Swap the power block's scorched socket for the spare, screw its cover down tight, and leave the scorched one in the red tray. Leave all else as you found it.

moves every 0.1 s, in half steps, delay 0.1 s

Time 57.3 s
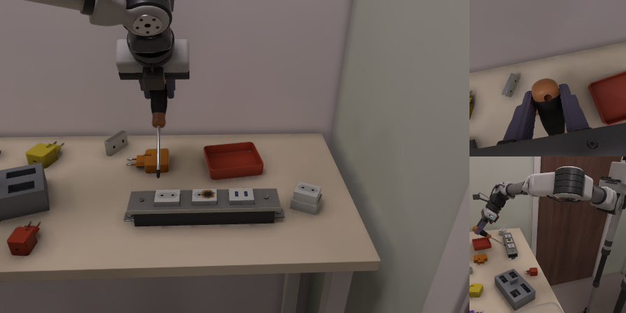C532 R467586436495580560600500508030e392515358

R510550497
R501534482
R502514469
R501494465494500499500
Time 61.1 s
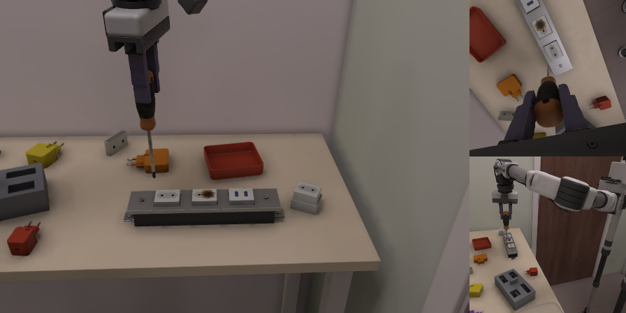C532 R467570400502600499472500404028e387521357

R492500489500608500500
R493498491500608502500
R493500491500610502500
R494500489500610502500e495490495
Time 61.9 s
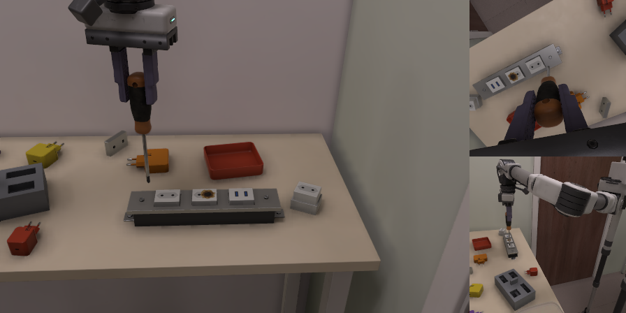C532 R465570396499600497404500527028e385525356

R493498491500600500500
R493500495500578500500
R497502496500556500500
R500500498500530500500
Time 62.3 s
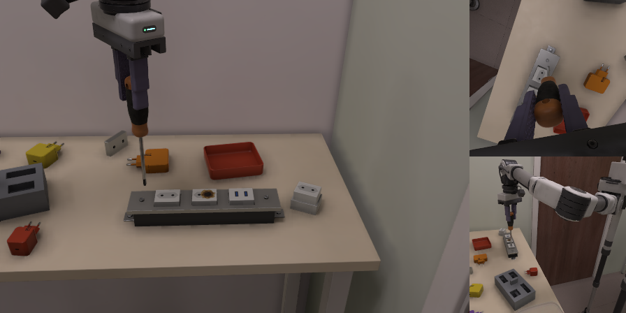C532 R463571394498600499438500579028e384528356

R500498498
hold
hold
R493512495
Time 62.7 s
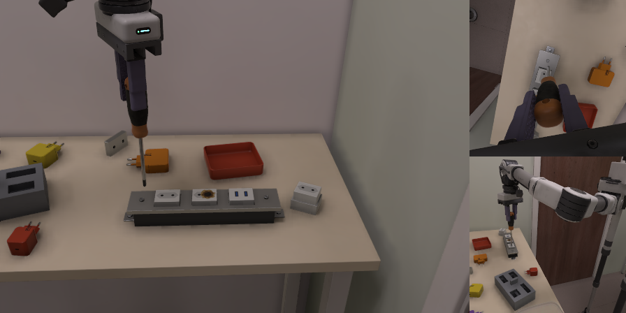C532 R463570394498600499446500584028e383529356

R487522492502500500500
R489524493
R495520497
R500522498
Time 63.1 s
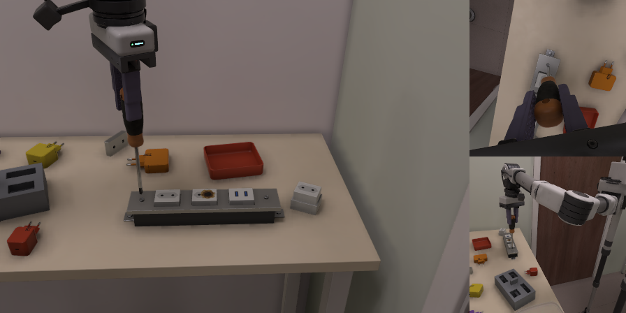C532 R461574393498600500446499584028e381530355

R500526500500492500500
R502518500500452498500
R502516500500406498500
R504516499500382498500
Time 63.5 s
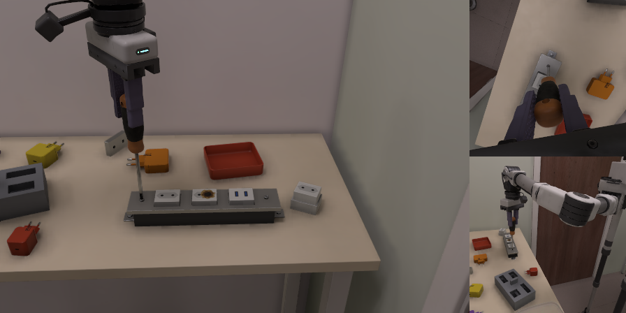C532 R461576392499600499422500562028e381531355

R504516499500378500500
R504516501500376500500
R505516503500376498500
R505516503500376498500
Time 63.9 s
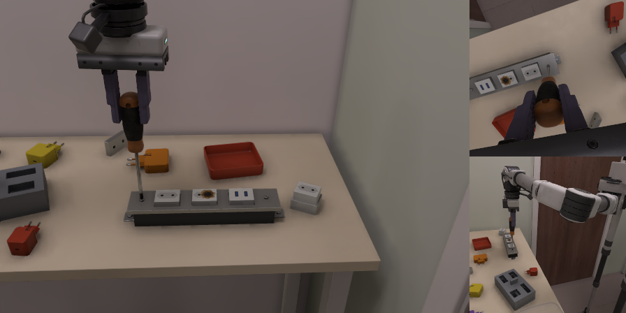C532 R462576392500600499400500491028e381528354

R503516504500376500500
R503516504500376500500
R501516506500374500500
R501516506500374500500
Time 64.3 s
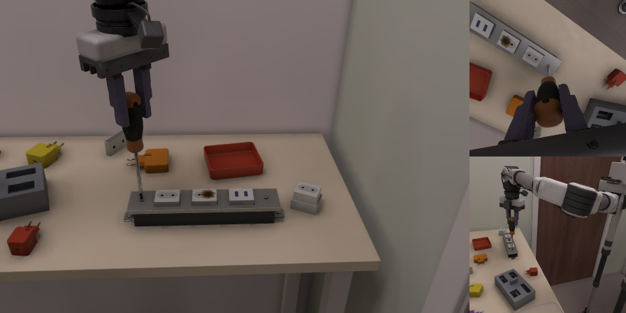C532 R463576393502600499443500418028e381525354

R499516506500376500500
R497516505500376500500e499488496
R497516505500376500500
R496516503500376500500
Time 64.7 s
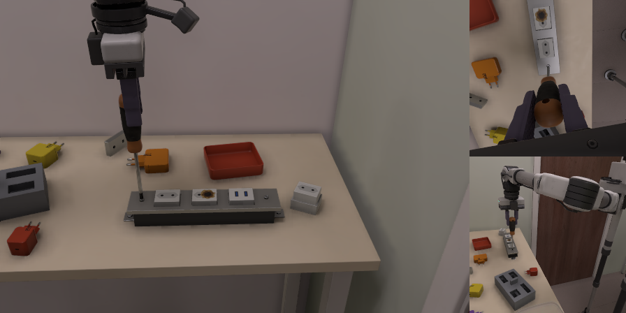C532 R463576394502600500527500404028e381520352

R496516503500376500500
R494516503500376500500
R494516501498376500500
R494516501498374500500
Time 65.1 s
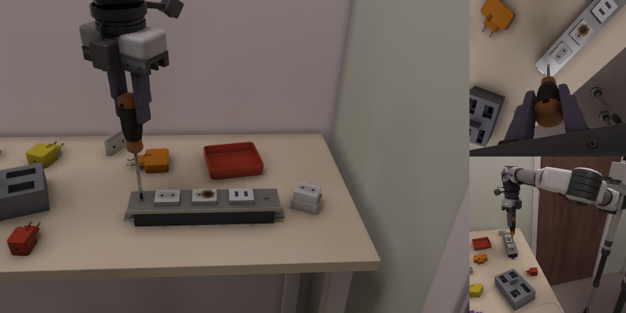C532 R462576394501600502591500459028e381515351

R496516499498374500500e504492499
R495516497498376500500e498506502
R495516497498384500500e500502502
R497516496498424500500
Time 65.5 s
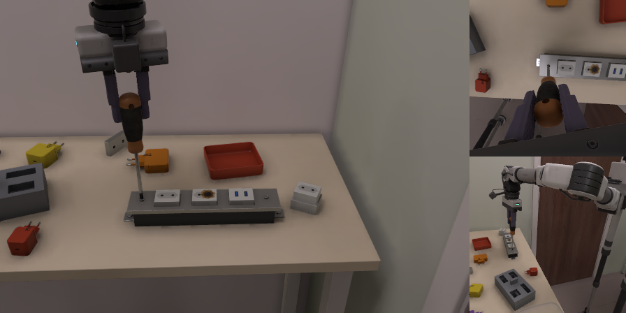C532 R462576394500600502590499544028e382511350

hold
R500516498498494500500
hold
R500514500
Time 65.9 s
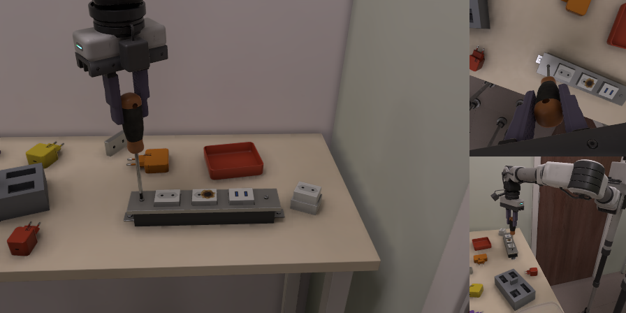C532 R461576394499600502578499563028e382510350

R500504500
R500494500498508500500
R500492500498548500500
R502494500498592502500
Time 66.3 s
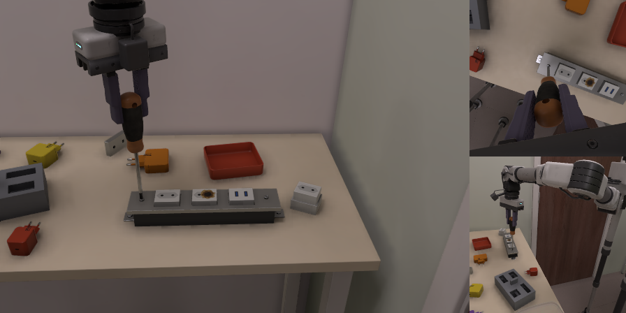C532 R461576394499600502581500559028e382510350

R504500501500618502500
R504500501500622500500
R504498501500622500500
R504500499500622500500
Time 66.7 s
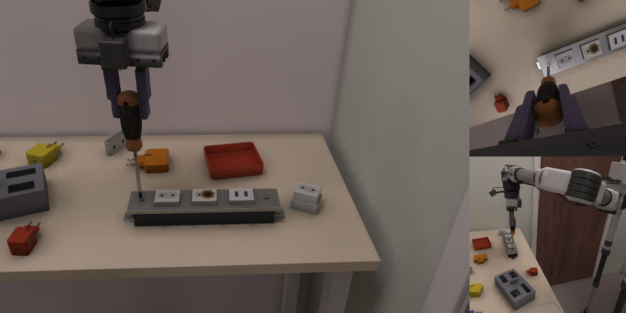C532 R462575394501600501598500481028e381515351

R504500499500622502500
R502500498498622502500
R502500498498622502500
R502500498498622500500
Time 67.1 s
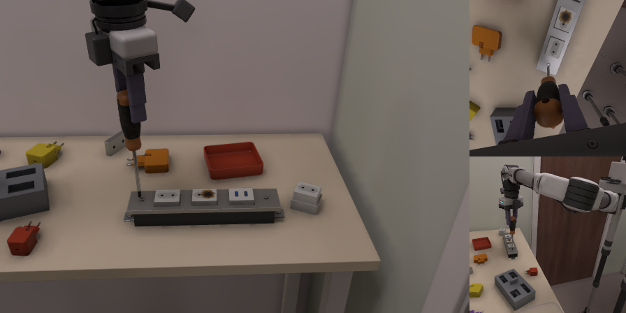C532 R463575394501600500539500408028e381522353

R501500496500624500500
R501500496500624500500e501528506
R499500496500622502500
R499500496498622502500
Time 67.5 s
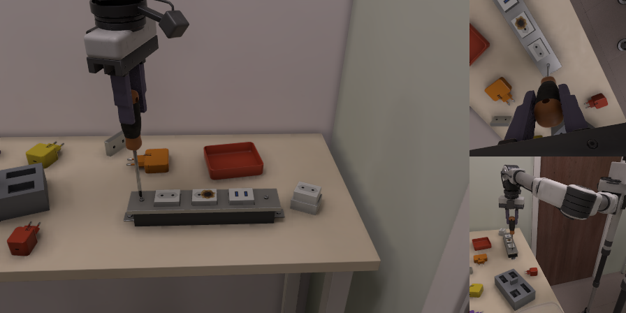C532 R463575393502600499464500407028e380526354

R497500496498622502500
R497500496498622500500
R498500498500624500500e498496498
R496500499500624500500e497486496
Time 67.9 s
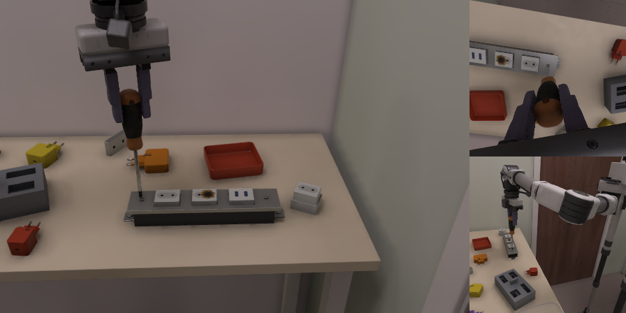C532 R462575393501600498405500468028e381530355

R496500499500622502500
R496500501500622502500
R496500503500622502500
R496500501500614502500
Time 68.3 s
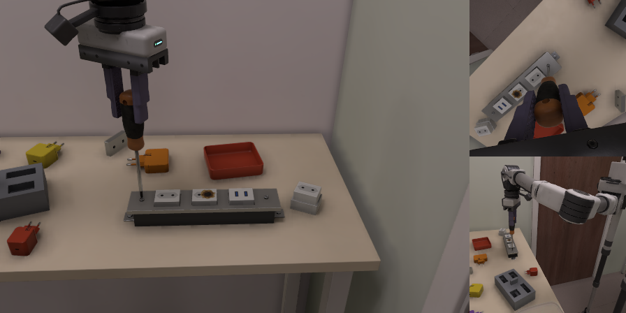C532 R462575393499600499415500552028e381529354

R498500500500574500500
R500500500500530500500
R500500500500506500500
R500498500
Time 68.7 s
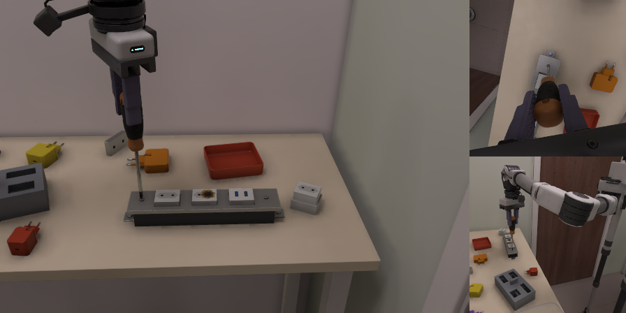C532 R461576393499600499445500584028e381531355

hold
hold
R500500500
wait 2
R500504498
R502512498
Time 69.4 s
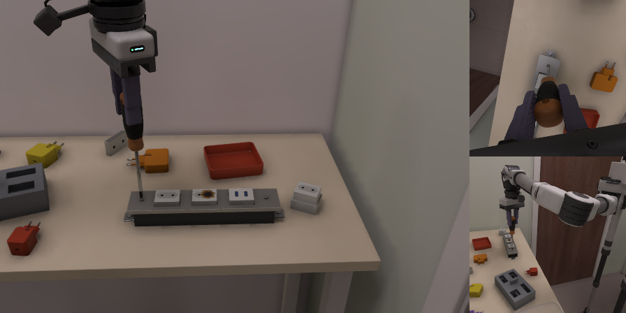C532 R461575393499600500445500584028e381531355

R502514500500474500500
R504510497500428500500
R504510497500392498500
R504510499500378498500
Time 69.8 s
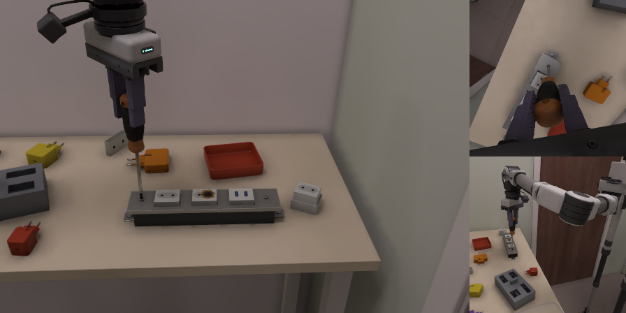C532 R462576392498600500422499562028e381531355

R504510499500376498500
R506510501500376498500
R506510501500376498500
R505510503500376498500
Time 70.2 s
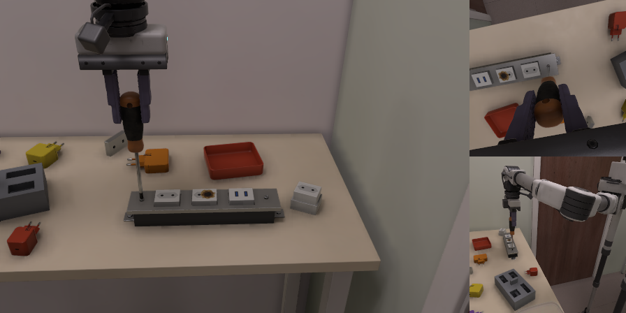C532 R463576392500600499402500480028e381527354

R505510503500376498500
R503510504500376498500
R503510504500376498500
R501510504500376498500
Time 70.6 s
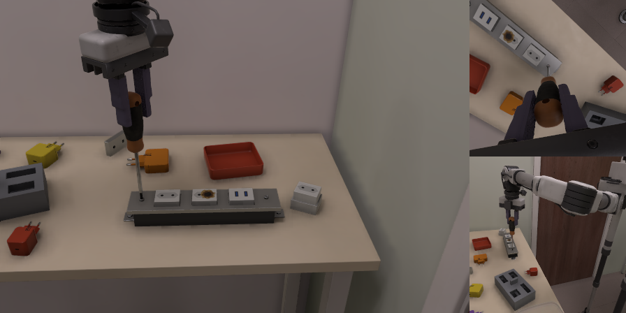C532 R463576393501600499452500412028e381523354

R501510506500376498500
R499510506500376498500
R499510504500376498500e499482494
R496510503502374498500e499484494
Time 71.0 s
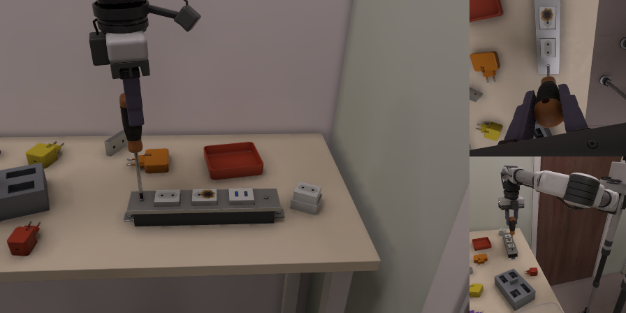C532 R463576394501600501537500407028e381518352

R496510503500374498500e501476492
R496510503500376498500e503470492
R496510501500376498500e505470491
R496510499500376498500e500498498
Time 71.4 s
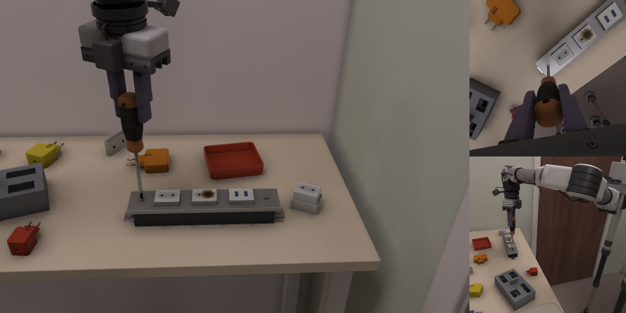C532 R462576394501600502595500469028e382512351

R496510499500376498500e498506500
R496510499500376498500e498506502
R496510499500402498500e497516505
R498508498500448500500e497522506
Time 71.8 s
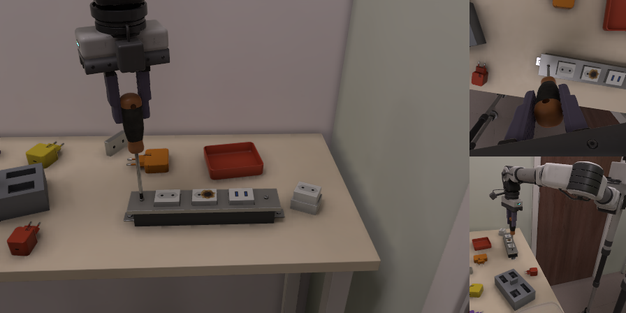C532 R462576394499600502585500552028e382511350

Re496514503
hold
hold
R498498500498500500500
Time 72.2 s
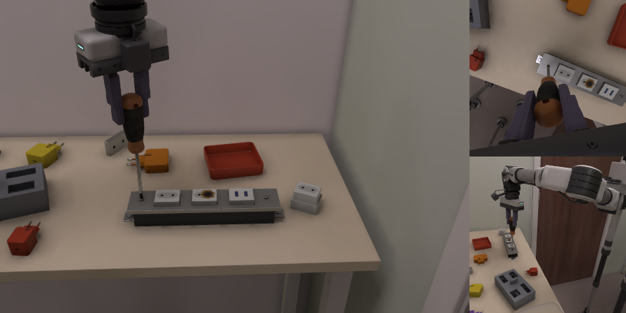C532 R462576394499600502578500563028e382513351

R498490500498508500500
R498488500498548500500
R502492502498592502500
R504498501500616502500
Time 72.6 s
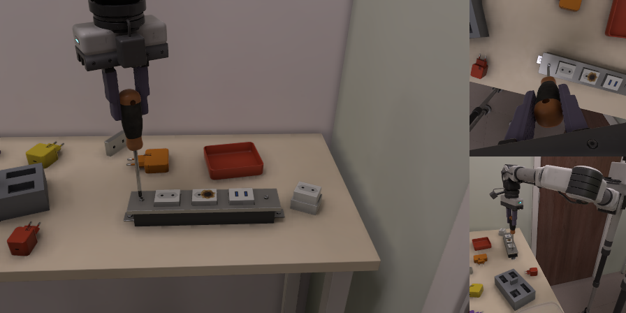C532 R461575394499600502590500544028e381513351

R504500501500622500500
R504500501500622500500
R504500499498622500500
R504500499498622502500
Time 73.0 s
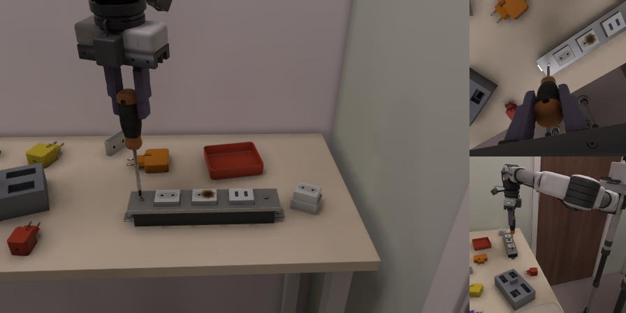C532 R462575394501600502592500461028e381519352

R504500497500622502500
R503500495500624500500
R503500495498624500500
R499500496498622502500e499532506
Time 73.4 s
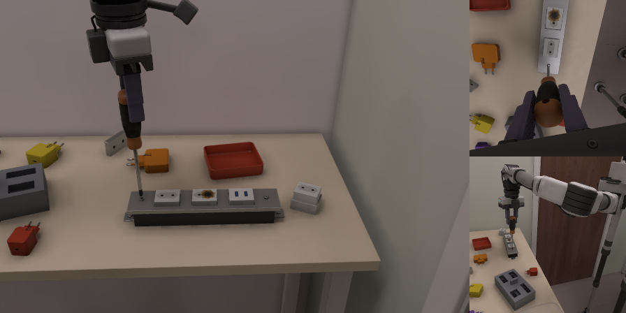C532 R463575394502600501528500404028e380524353

R499500496500622502500
R499500496500622500500
R499500496498624500500
R497500496498624502500
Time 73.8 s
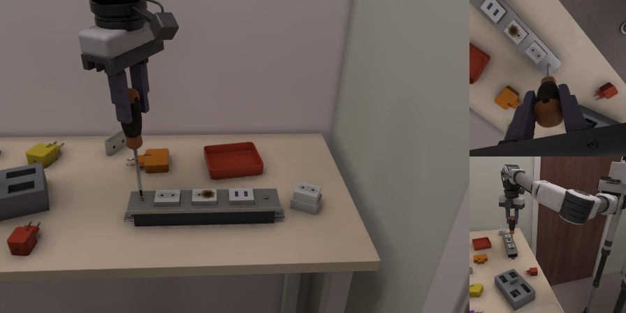C532 R463575393502600499445500417028e381529354

R497500496500622502500e497484496
R495500497500622502500
R494498499500622500500
R496500501498624500500e500500500
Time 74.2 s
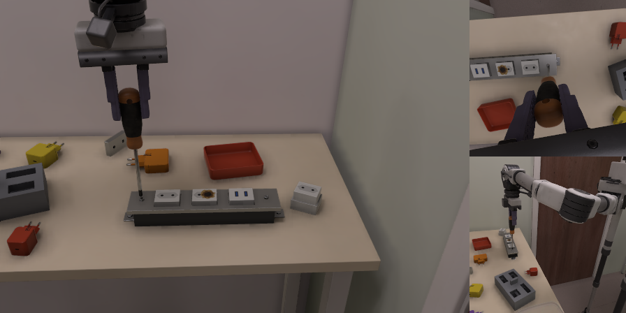C532 R462575392500600498401500490028e381529354

R496500501500622502500e499480496
R496500501500622502500
R496500501500614502500
R498500502498574500500
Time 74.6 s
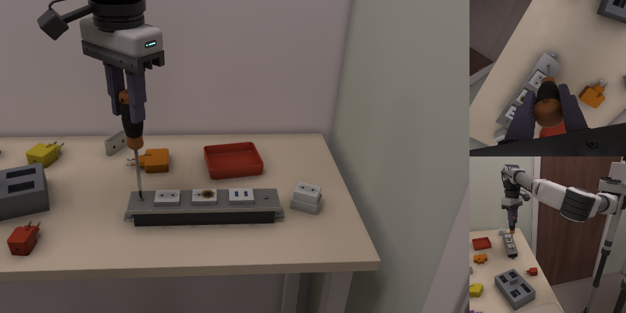C532 R461575392499600499428500569028e381528354

R500500500500530500500
R500498500
hold
R500500500500500500500
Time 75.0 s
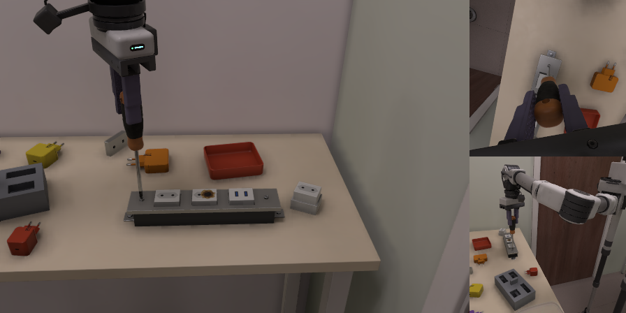C532 R461575393499600499445500584028e381529354

R500500500
R500504500
R500512502
R502516500500474500500
R504510497500428500500
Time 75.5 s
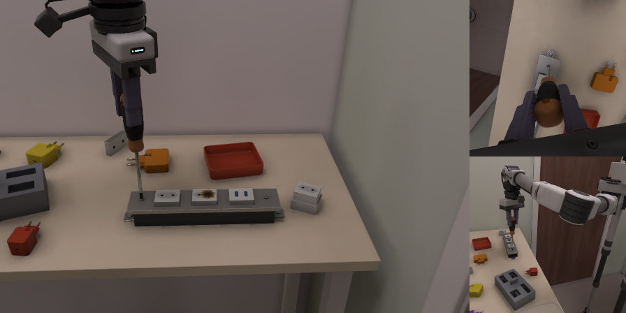C532 R461576393499600499444500583028e381530354

R504508497500392498500
R504508499500378498500
R506508499500376498500
R506508499500376498500
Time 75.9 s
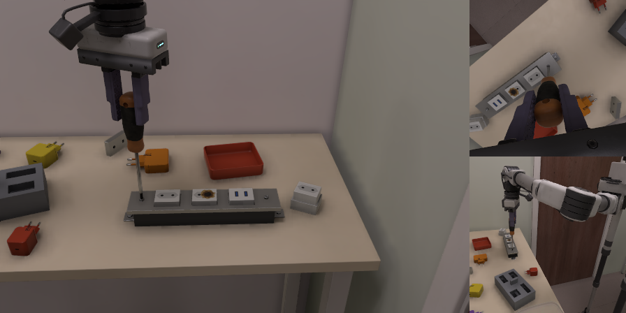C532 R462576392500600498403500523028e381527354

R506508501500376498500
R505508503500376498500
R505508503500376498500
R505508503502376498500
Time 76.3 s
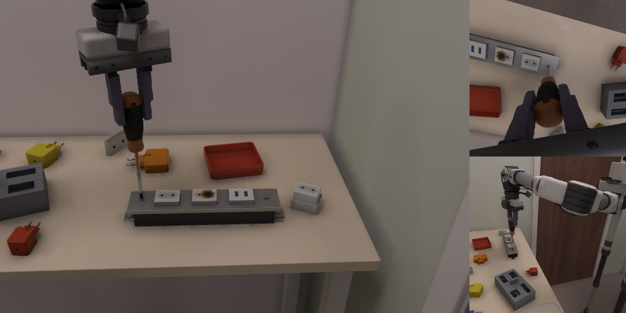C532 R463576393501600498420500440028e381523353

R503508506502376498500
R503508506502376498500
R501508506502376498500
R499508506502376498500
